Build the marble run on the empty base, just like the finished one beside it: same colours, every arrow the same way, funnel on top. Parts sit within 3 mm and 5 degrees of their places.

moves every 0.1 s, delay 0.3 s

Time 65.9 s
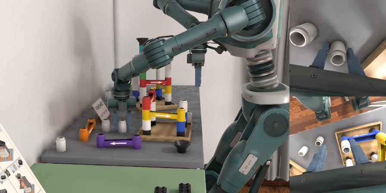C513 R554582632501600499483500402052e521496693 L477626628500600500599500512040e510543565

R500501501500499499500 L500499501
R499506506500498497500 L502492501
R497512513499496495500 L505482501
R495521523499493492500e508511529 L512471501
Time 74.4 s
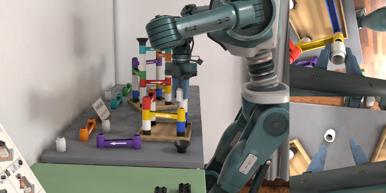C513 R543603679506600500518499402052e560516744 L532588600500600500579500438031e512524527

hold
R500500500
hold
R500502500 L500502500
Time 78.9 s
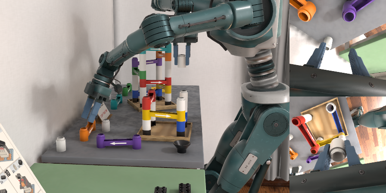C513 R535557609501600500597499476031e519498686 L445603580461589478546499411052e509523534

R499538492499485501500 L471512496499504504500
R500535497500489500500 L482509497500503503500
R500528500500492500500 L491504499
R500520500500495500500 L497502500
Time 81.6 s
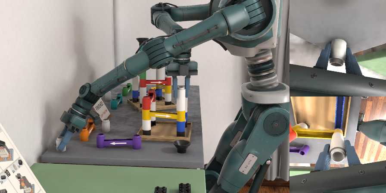C513 R534587598501600500599499514031e517514670 L423625575450584479537499407031e510541559

hold
R500496500 L500496500
R500489500 L500489500
R500479500 L500478500
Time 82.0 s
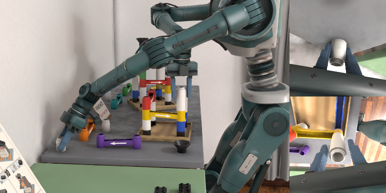C513 R534587598501600500599499514045e517514670 L423625575450584479537499407031e510541559

R500469500 L500466500
R500460500 L500458500
R500455500 L500453500
R500456500 L500454500
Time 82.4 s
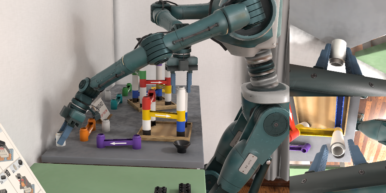C513 R534580598501600500599499514045e517511671 L423619575450584479537499407031e509538554

R501463500 L500461500
R500471500 L499470500
R500479500 L499478500
R500487500 L500487500
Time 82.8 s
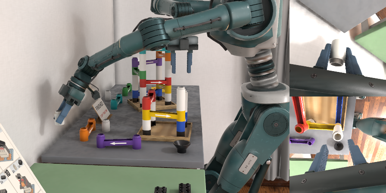C513 R534562599501600499599499514045e518502672 L423599575449584479537499407031e506526544

L500495500
hold
hold
hold
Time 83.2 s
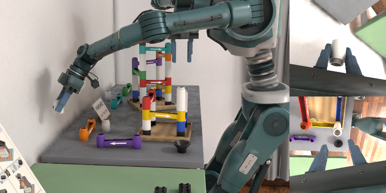C513 R534554599501600500599499514045e518497673 L423591575450584479537499407031e506520541

hold
L500500500 B500497500
B500494500
B500491500
B500488500
B500485500
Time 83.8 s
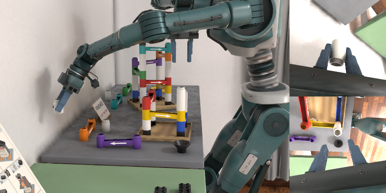C513 R534554599501600500599499514045e518497673 L423591575450584479537499407031e506520542

B500483500
B500480500
B500478500
B500475500
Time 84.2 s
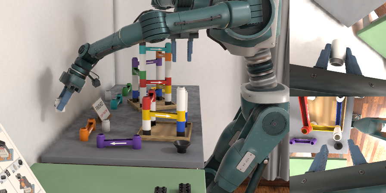C513 R535554604501600500599499514045e519497678 L423591580450584479537499407031e507520547

B500472500
B500470500
B499469500
B499467500
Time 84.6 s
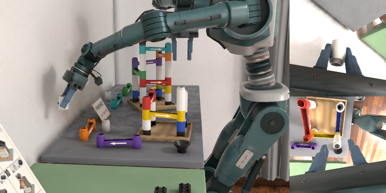C513 R536554613501600500599499514045e520497687 L425591590450584479537499407031e508520556

B500465500
B500464500
B500463500
B500462500
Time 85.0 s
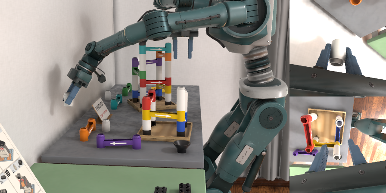C513 R537554625501600500599499514045e522497701 L426591601450584479537499407031e510520570

B500461500
B500461500
B500461499
B500460499
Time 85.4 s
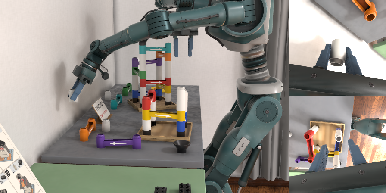C513 R540554643501600500599499514045e524497717 L429591619450584479537499407031e512520586

B500460500
B500461500
B499462500
B499463500
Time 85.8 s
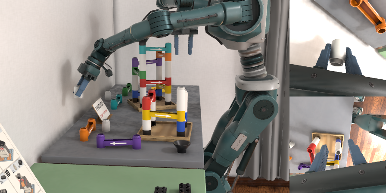C513 R542554660501600500599499514045e526497734 L431591637450584479537499407031e514520603

B500463500
B500464500
B500466500
B500468500
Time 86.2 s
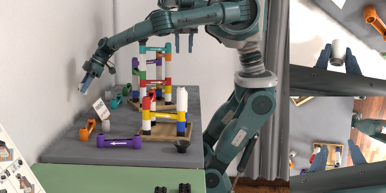C513 R544554676501600500599499514045e528497751 L433591653450584479537499407031e516520619

B500471500
B500473500
B500475500
B500476500
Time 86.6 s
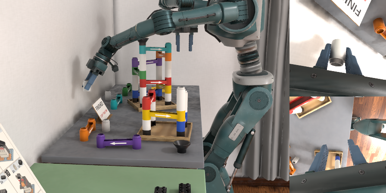C513 R546554691501600500599499514045e530497765 L435591668450584479537499407031e518520634

B500479500
B500482500
B500485500
B500488500
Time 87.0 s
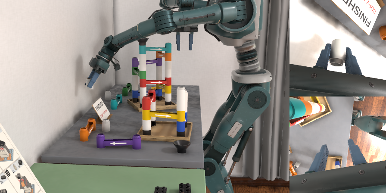C513 R547554702501600500599499514045e532497777 L436591679450584479537499407031e519520645

B500491500
B500494500
B500497500
hold
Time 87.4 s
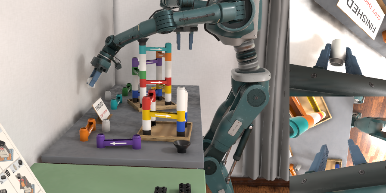C513 R548554709501600500599499514045e533497783 L437591686450584479537499407031e520520652

hold
R500493506 L505498492500497500500
R499486515 L512496483500494500500
R498485530500501500500 L520493472500488500500
